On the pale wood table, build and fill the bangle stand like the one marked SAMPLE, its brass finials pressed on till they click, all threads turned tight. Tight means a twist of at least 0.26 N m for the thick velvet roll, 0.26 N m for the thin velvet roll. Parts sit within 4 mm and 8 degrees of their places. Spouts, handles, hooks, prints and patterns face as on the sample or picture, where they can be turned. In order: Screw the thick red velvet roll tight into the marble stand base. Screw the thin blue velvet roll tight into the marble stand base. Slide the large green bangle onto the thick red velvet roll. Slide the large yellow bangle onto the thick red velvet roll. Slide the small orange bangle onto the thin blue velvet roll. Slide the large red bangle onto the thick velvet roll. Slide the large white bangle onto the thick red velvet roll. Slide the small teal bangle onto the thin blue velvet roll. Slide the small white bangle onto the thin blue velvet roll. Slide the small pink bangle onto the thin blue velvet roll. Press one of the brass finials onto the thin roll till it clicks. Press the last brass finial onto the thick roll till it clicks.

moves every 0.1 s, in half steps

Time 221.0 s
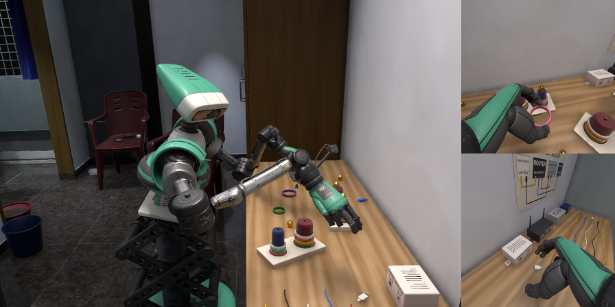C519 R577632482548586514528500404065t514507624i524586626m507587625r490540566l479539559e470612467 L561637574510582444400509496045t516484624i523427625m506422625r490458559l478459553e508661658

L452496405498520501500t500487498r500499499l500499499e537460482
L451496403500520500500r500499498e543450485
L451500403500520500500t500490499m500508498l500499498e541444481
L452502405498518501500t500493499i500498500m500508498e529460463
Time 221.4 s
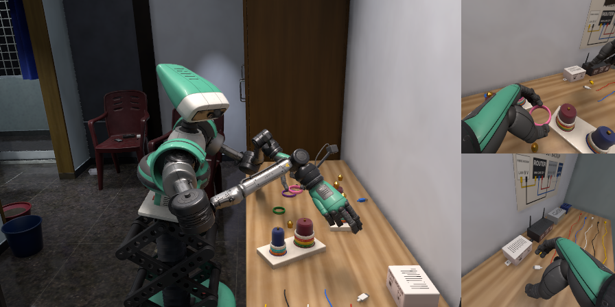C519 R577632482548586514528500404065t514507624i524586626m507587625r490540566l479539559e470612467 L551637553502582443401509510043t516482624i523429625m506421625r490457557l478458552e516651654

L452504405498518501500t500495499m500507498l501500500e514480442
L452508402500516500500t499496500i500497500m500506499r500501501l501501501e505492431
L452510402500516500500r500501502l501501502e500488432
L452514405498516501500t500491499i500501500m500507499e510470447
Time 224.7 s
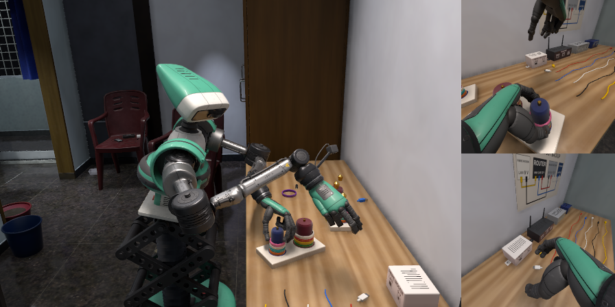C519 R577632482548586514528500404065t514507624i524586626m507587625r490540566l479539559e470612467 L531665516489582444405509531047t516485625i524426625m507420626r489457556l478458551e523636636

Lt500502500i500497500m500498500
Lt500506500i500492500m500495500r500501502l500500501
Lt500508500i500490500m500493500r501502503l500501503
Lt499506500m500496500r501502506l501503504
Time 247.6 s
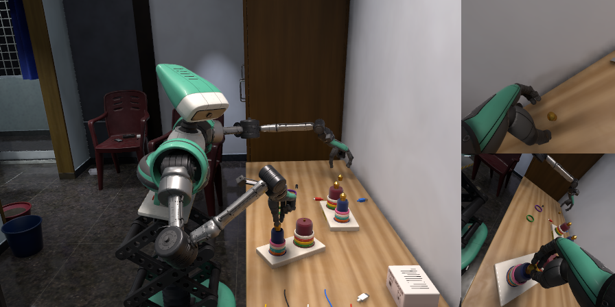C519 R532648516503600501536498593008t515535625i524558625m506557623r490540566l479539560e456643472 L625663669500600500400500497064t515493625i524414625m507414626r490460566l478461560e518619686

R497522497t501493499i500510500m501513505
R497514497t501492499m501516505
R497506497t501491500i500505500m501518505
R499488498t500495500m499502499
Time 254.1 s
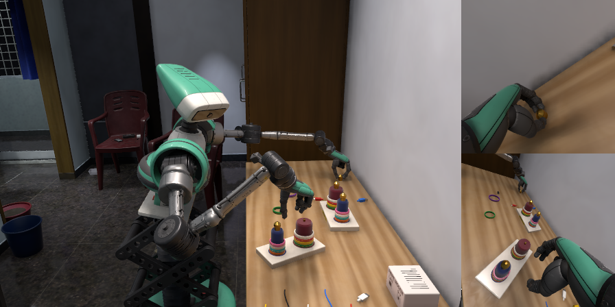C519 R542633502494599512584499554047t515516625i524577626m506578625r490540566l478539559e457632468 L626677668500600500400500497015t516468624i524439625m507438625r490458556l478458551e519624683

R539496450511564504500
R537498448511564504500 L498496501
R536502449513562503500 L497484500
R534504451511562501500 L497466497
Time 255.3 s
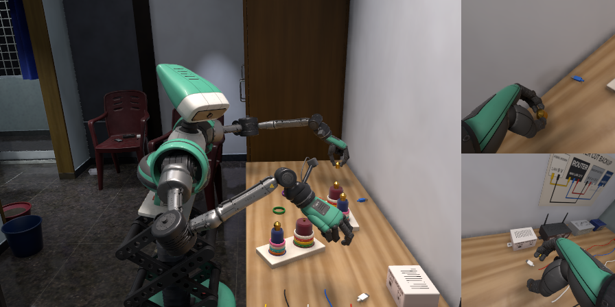C519 R566637471530592527568499427047t515516625i524577626m506578625r490540566l478539559e457627467 L615651645501600500401501516015t516468624i524439625m507438625r490457556l478458551e516616689

R536522452507564489500e519462495 L453462403498520501500
R536528452507562489500e538504505 L453466403500520500500
R534530459504554489500e548538514 L453470403500522500500
R530532470504544492500 L455472402498522501500
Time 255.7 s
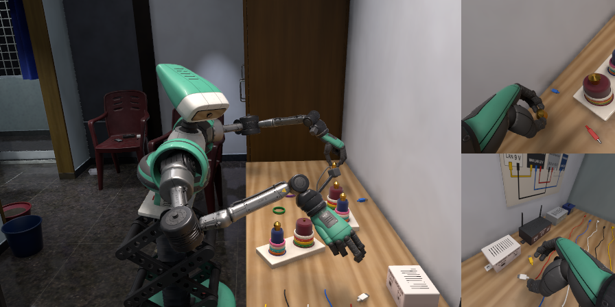C519 R574642461546588515531500405047t515516625i524577626m506578625r490540566l478539559e463626467 L605644625501600500405501530015t516468624i524439625m507438625r490457556l478458551e518614686

R517530480501534494500 L452474402498522501500
R508524491499524496500 L452474402500522500500e519490466
R503514497 L451476403500522500500e519486463
L452480402500522500500e519488461
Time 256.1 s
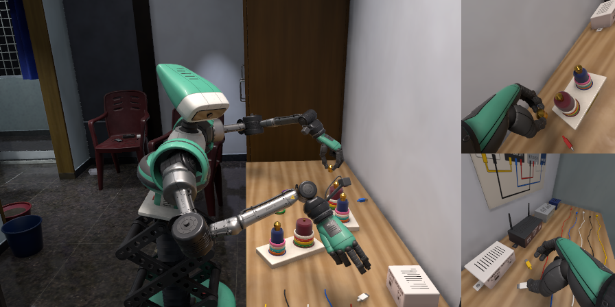C519 R577647458550586506513499401047t515516625i524577626m506578625r490540566l478539559e468632470 L596638604501600500411501545015t516468624i524439625m507438625r490457556l478458551e522612680

L451484400498522501500e520492455
L451484400498522501500e519492451
L452484402500522500500e518490446
L452488402500522500500e517492442
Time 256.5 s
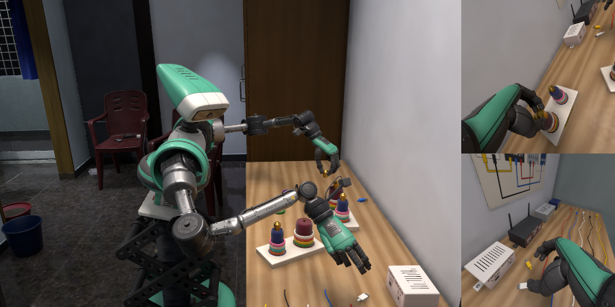C519 R577647458550586506513499401047t515516625i524577626m506578625r490540566l478539559e468632470 L585635583501600500419501559015t516468624i524439625m507438625r490457556l478458551e526610669

L451492400500522500500e514494439
L452492399500522500500t500482494e511494436
L451494400500520500500e509494433
L451498400498520501500e506496430
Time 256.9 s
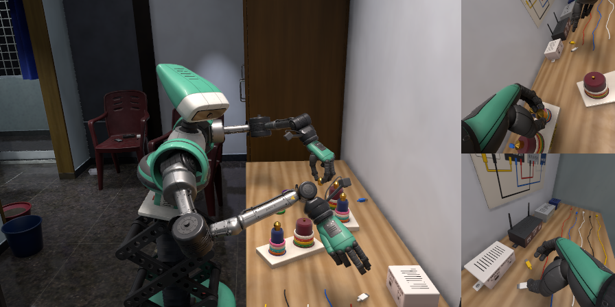C519 R577647458550586506514499401047t515516625i524577626m506578625r490540566l478539559e468632470 L575634562501600501429500571015t515468624i524439625m507438625r490457556l478458551e529609655

L452502399497518500500e502496428
L452508402499518498500e498498426
L453514403499518498500e495500426
L454522408500516500500e491494430
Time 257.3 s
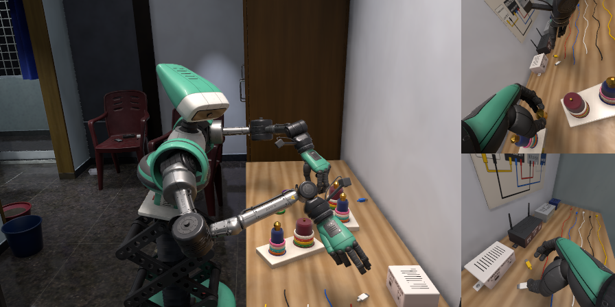C519 R577647458550586506514499401047t515516625i524577626m506578625r490540566l478539559e468632470 L565636540501600500440500580015t515468624i524439625m507438625r490457556l478458551e528608640

L462532423500514500500e489484444
L471534441499510498500e489476462
L482534466497506500500e495482481
R498500501 L493528485498504501500t502481494e498490494
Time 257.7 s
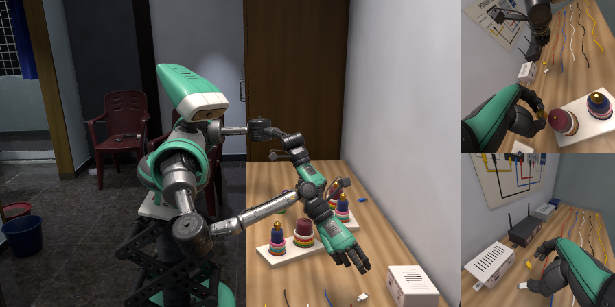C519 R577647458550586506514499401047t515516625i524577626m506578625r490540566l478539559e468632470 L559643527501600500446500584015t515468624i524439625m507438625r490457556l478458551e526604630

L500516497e498492501
hold
L498500501
hold
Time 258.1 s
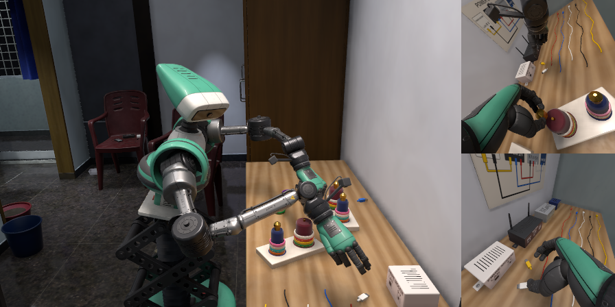C519 R577647458550586506514499401047t515516625i524577626m506578625r490540566l478539559e468632470 L559645527500600500447500585015t515468624i524439625m507438625r490457556l478458551e526603630

hold
hold
L491498502
L484500503
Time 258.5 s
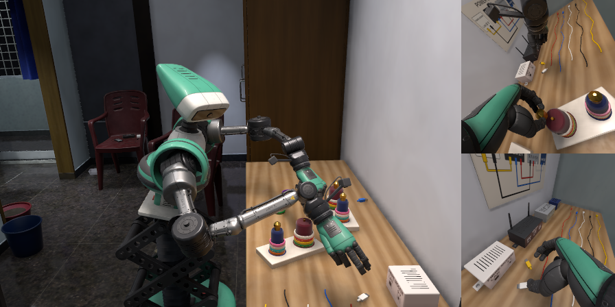C519 R577647458550586506514499401047t515516625i524577626m506578625r490540566l478539559e468632470 L558645527500600500447500585015t515468624i524439625m507438625r490457556l478458551e526603630

L480502504
L480502504
L483504504
L488504502
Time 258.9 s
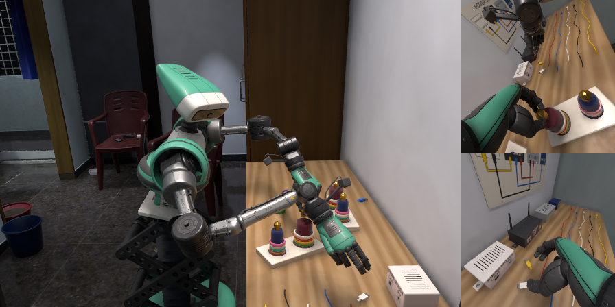C519 R577647458550586506514499401047t515516625i524577626m506578625r490540566l478539559e468632470 L554646527500600500447500585015t515468624i524439625m507438625r490457556l478458551e527603632

L496506501
L502506499
L504508499
L504506499
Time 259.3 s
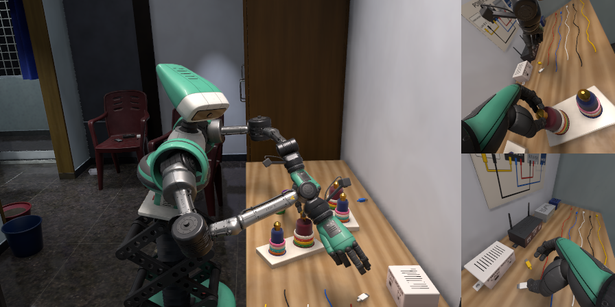C519 R577647458550586506514499401047t515516625i524577626m506578625r490540566l478539559e468632470 L554648527500600500447500585015t515468624i524439625m507438625r490457556l478458551e527604632

L504506499
L503506500
L503508500
L500508500
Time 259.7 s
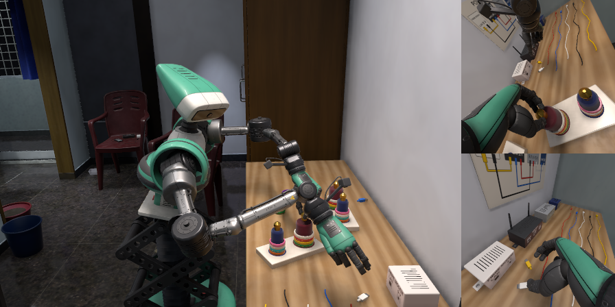C519 R577647458550586506514499401047t515516625i524577626m506578625r490540566l478539559e468632470 L555649527500600500447500585015t515468624i524439625m507438625r490457556l478458551e527605632

L498508501
L498508501
hold
Lt503481493m499511495
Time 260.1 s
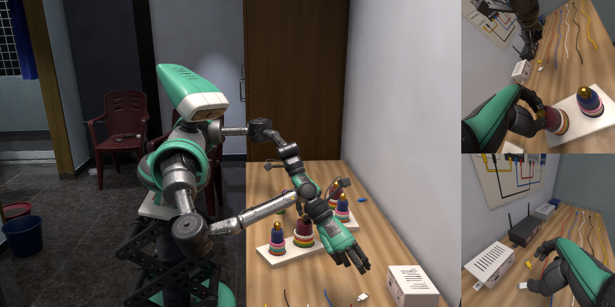C519 R577647458550586506514499401047t515516625i524577626m506578625r490540566l478539559e468632470 L555651527500600500447500585015t515468624i524439625m507438625r490457556l478458551e527606632

hold
hold
Lt501490497i499504499m500505498
L500500500t499500500i500501500m501500500
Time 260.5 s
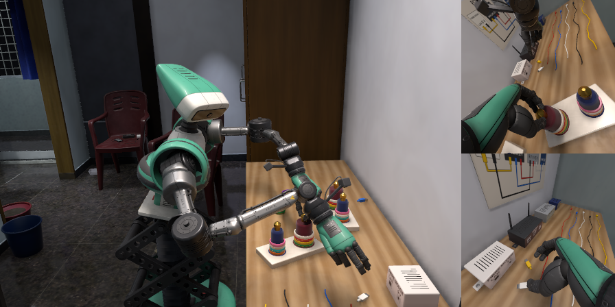C519 R577647458550586506514499401047t515516625i524577626m506578625r490540566l478539559e468632470 L555651527500600500447500585015t516468624i524439625m506438625r490457556l478458551e527606632

Lt499501500i500499500m500499500
Lt499501500i500498500m500498500
L498500501t500501500i500498500m500498500
L498498501t500502500i500497500m500497500
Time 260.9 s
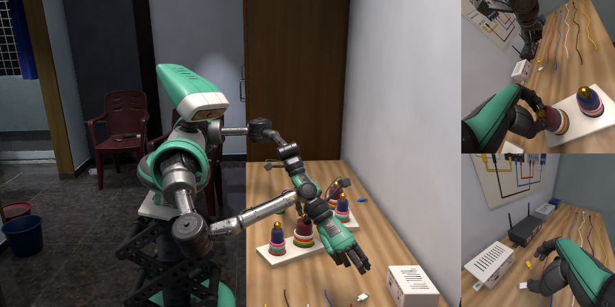C519 R577647458550586506514499401047t515516625i524577626m506578625r490540566l478539559e468632470 L555651527500600500447500585019t515471624i524437625m506436625r490457556l478458551e527606632

L500490500i500498500
L500480500i500499500
L500478500i500499500r500500503l500501504
L500482500t500501500r500501504l500501503
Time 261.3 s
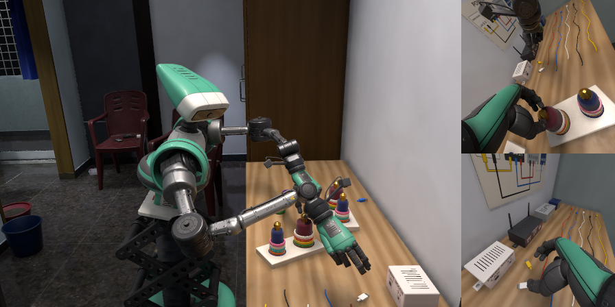C519 R577647458550586506514499401047t515516625i524577626m506578625r490540566l478539559e468632470 L555648527500600500447500585023t515472624i524435625m506434625r490457557l478459552e527605632

L500490500i499498500r500502507l501502506
Lr500501504
Lr500500503l500500503
Lr500500502l500500502
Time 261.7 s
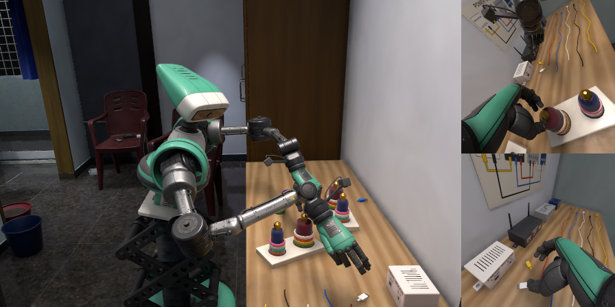C519 R577647458550586506514499401047t515516625i524577626m506578625r490540566l478539559e468632470 L555647527500600500447500585024t515473624i523433625m506434625r490458563l478460558e527604632

Lt500498500i500501500m500502500r500501503l500500502
Lt500496500i500507500m500504500
Li500509500m500504500r500501502
Lt500496500i500504500m500504500
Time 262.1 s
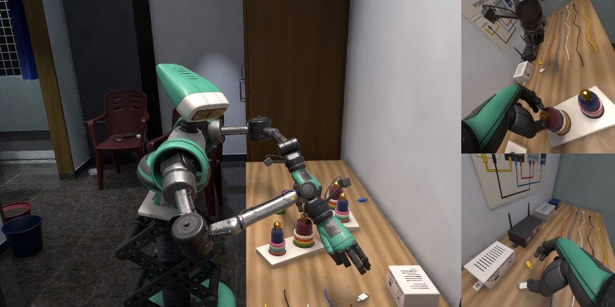C519 R577647458550586506514499401047t515516625i524577626m506578625r490540566l478539559e468632470 L555647527500600500447500585016t515469624i523440625m506437625r490460566l478461560e527604632

Lt500497500i500503500m500504500
Lt500497500m500504500
Lt500497500
Lt500497499
Lt501488496i499506498m499505497r500500498l501500498
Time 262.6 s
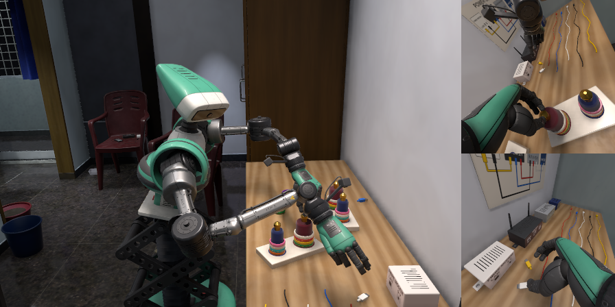C519 R577647458550586506514499401047t515516625i524577626m506578625r490540566l478539559e468632470 L555647527500600500447500585009t515465624i523442625m506442625r490460566l478461560e527604632

Lt501500500i501500500m499500500r499500500l501500500
Lt501494499i500503499m500503499r500500499l500500499
Lt501490496i499505498m500505498r500500497l500500498
Lt501484494i498508497m500508497
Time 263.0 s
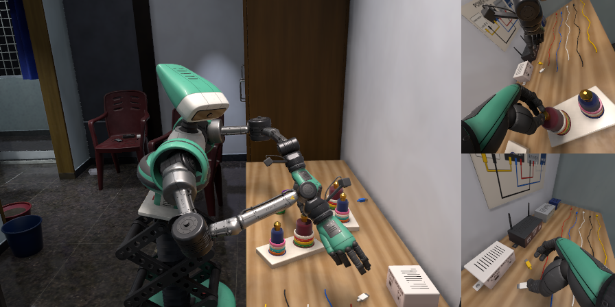C519 R577647458550586506514499401047t515516625i524577626m506578625r490540566l478539559e468632470 L555647527500600500447500585000t516458622i523445624m506445623r490460565l479461558e527604632

L500504500t499505502i500497501m500498501r500500501l500500501
L500510500t499509504i501496502m500494503r500500502l500500502
L498516501t499510504
L500524503502500499500t499510504r500500502
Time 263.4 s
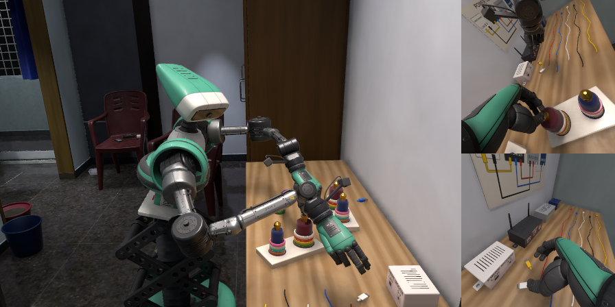C519 R577647458550586506514499401047t515516625i524577626m506578625r490540566l478539559e468632470 L555647527501600499447501585003t515460623i524442625m506443624r490460565l478461559e527605632

L500528503t500508502r500500501
L498530501m501499502
L497532500m501499502
L496534501
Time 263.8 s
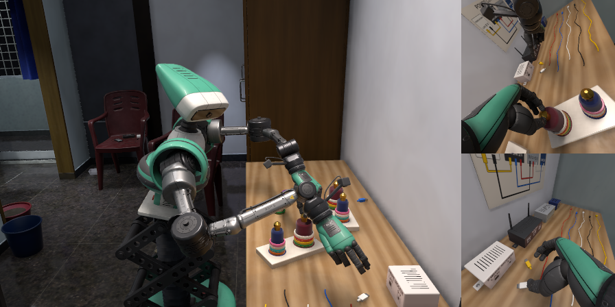C519 R577647458550586506514499401047t515516625i524577626m506578625r490540566l478539559e468632470 L556648527502600499447502585010t515467625i524442625m506443623r490460566l478461559e527605632

L496534501t499500500e501506502
Lm501498504
L497532503t499498500m501497505
Lt500497499
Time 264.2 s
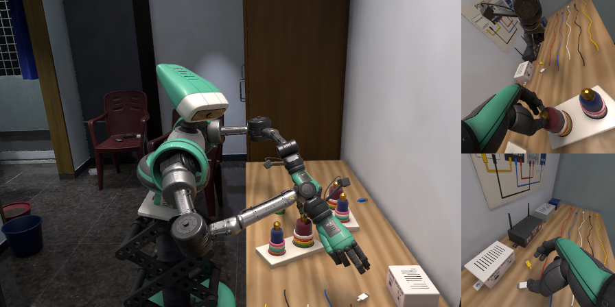C519 R577647458550586506514499401047t515516625i524577626m506578625r490540566l478539559e468632470 L556648527502600499447502585011t515468625i524442625m506444623r490460566l478461559e527605632

Lt500500499i500496500m501492505
L497524503t499506499i500491500m501485505
L497514503t499507499m501483505
L497504500t500507499m500488502
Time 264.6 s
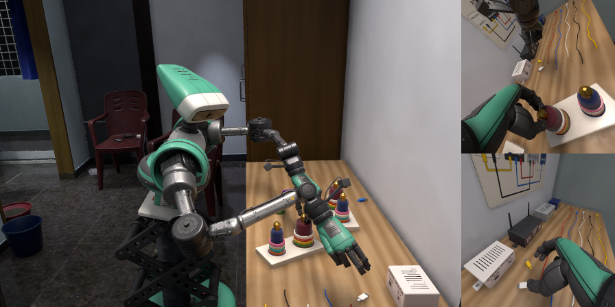C519 R577648458550586506514499401047t515516625i524577626m506578625r490540566l478539559e468632470 L555650527501600500447500585027t514474624i524434625m507429628r490460566l478461559e527605632

L499484498t500502500m499500498
L498486501t501499500m499504497
L498494501m500504498
L500504500
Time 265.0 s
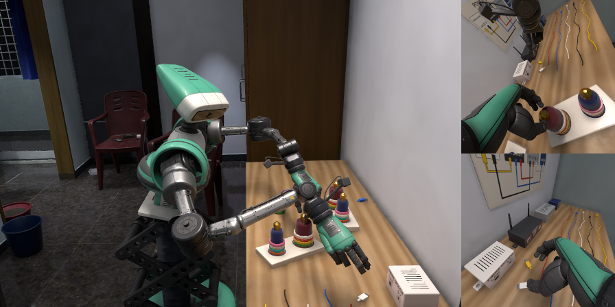C519 R577647458550586506514499401047t515516625i524577626m506578625r490540566l478539559e468632470 L555648527501600500447500585026t515474624i524433626m507432625r490460566l478461559e527604632

L500512500m500501500
L500516500
L498516501
L498512501
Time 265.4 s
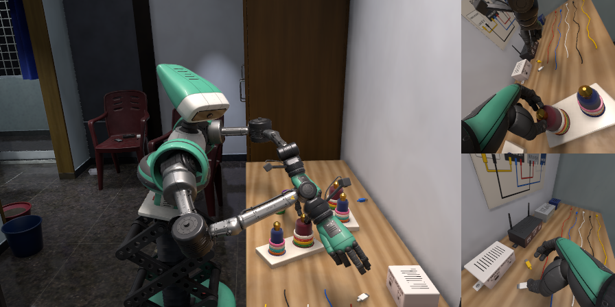C519 R577647458550586506514499401047t515516625i524577626m506578625r490540566l478539559e468632470 L555651527501600500447500585026t515474624i524433626m506433625r490460566l478461559e527606632

hold
L500500500
hold
Lt500499501i500503500m500503500
Lt500496501i500505500m500505500
Lt500496500i500505500m500505500
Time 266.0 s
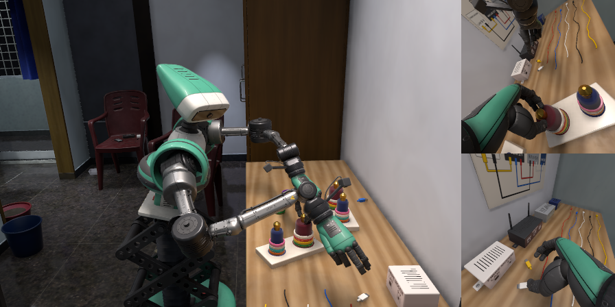C519 R577647458550586506514499401047t515516625i524577626m506578625r490540566l478539559e468632470 L555652527501600500447500585022t515473625i524436626m506435626r490460566l478461559e527606632

Li500501500m500501500
Lt500496499i500502499m500501499r500500499
Lr500500498l501500499
Lm500502499l501500498
L500496500i499502500r500499498
L500494500r500499498
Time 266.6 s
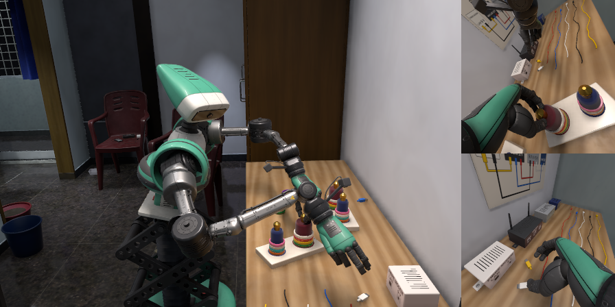C519 R577647458550586506514499401047t515516625i524577626m506578625r490540566l478539559e468632470 L555651527501600500447500585019t515471625i524437625m506438625r490460564l479461557e527606632

L500492500l500500499
L500492500m500501500
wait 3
Lt500498500i500501500
Lt500499500i500499500m500499500
Lt500501500
Lt500502500i500498500m500498500
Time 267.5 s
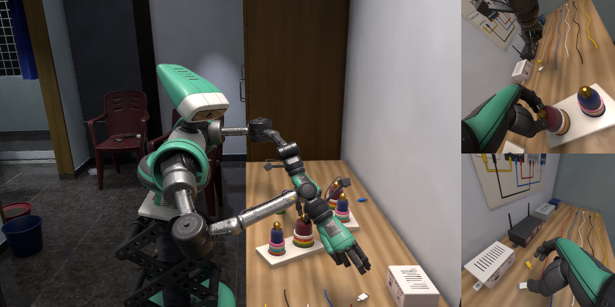C519 R577647458550586506514499401047t515516625i524577626m506578625r490540566l478539559e468632470 L555650527501600500447500585021t515472625i524436626m506437625r490459563l479461557e527606632

Lt500503500i500497500m500497500
Lt500503500i500497500m500497500
Lt500508500i500491500m500491500r500500502l500500501
Lt500512499i500487499m500487500l500500502
Lt500516499i500483499m500483500
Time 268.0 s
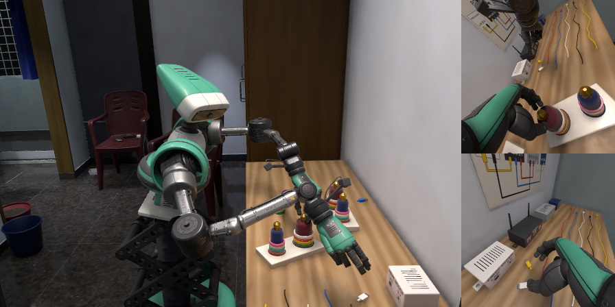C519 R577647458550586506514499401047t515516625i524577626m506578625r490540566l478539559e468632470 L555650527501600500447500585037t515480625i524428626m506428625r490459564l479461558e527606632

Li500487500m500487500r500500502
Lt500507500l500500501
hold
hold
hold
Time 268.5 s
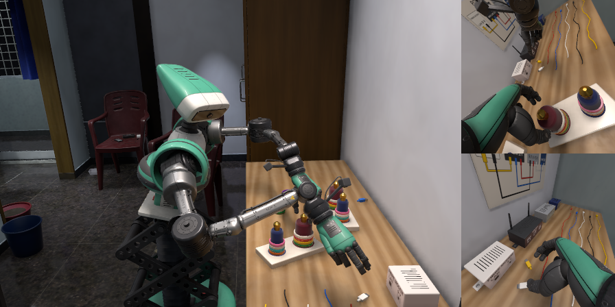C519 R577647458550586506514499401047t515516625i524577626m506578625r490540566l478539559e468632470 L555650527501600500447500585062t515492624i524415626m507415625r490459566l478461559e527606632

L498492501
L498478501
L498464501
L497452503
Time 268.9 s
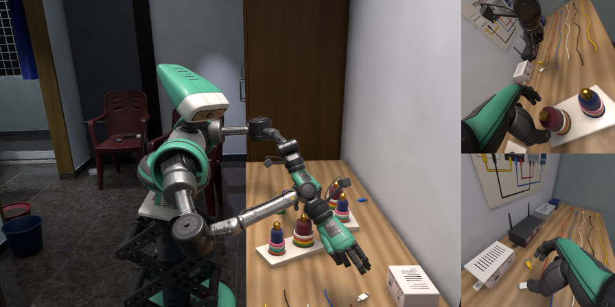C519 R577647458550586506514499401047t515516625i524577626m506578625r490540566l478539559e468632470 L555647528501600500447500585062t515492624i524415626m507415625r490459566l478461559e527604632

L489446512e497466513
L479446525e499456530
L468450543e502460546
L457458554e502468558
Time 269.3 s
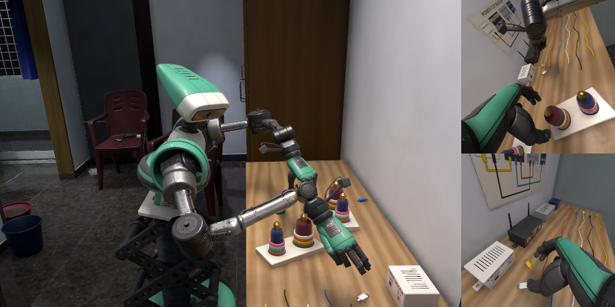C519 R577647458550586506514499401047t515516625i524577626m506578625r490540566l478539559e468632470 L551636532501600500447501585062t515492624i524415626m507415625r490459566l478461559e527596638

L455466556e499468561
L459474550e496474555
L466482541e496482542
L476488528
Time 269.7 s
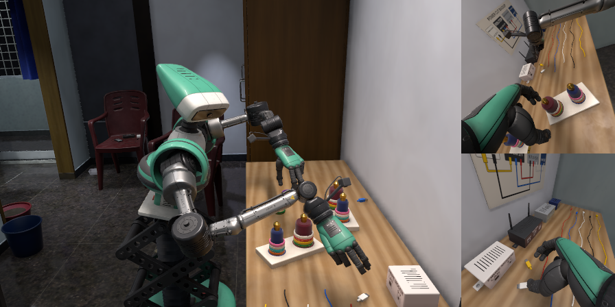C519 R577647458550586506514499401047t515516625i524577626m506578625r490540566l478539559e468632470 L543630543502600500447501585062t515492624i524415626m507415625r490459566l478461559e526591649

L487494516
L494496505
hold
hold
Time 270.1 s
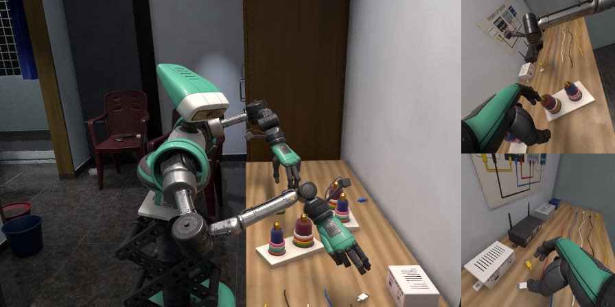C519 R577647458550586506514499401047t515516625i524577626m506578625r490540566l478539559e468632470 L541629545501600500447501585062t515492624i524415626m507415625r490459566l478461559e526590651

hold
hold
hold
hold
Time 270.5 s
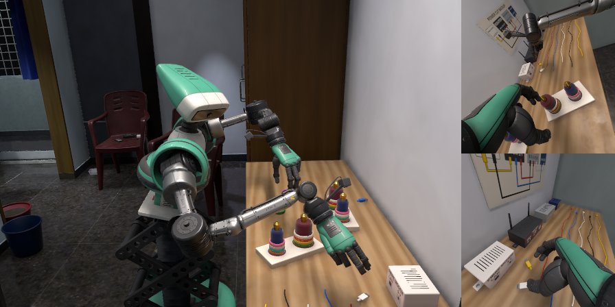C519 R577647458550586506514499401047t515516625i524577626m506578625r490540566l478539559e468632470 L541629545501600500447500585062t515492624i524415626m507415625r490459566l478461559e526590651

hold
hold
hold
hold
